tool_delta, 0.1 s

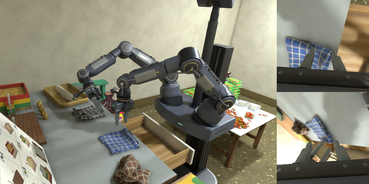R -168 507 923, 53 59 -61, 14 65 75, 55. L -50 546 875, -4 100 -4, 79 6 61, 42. Base. Camera 1390, 3 39 92, 100 -7 0

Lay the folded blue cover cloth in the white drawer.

R500500500 L492506503500500501500 B500500500
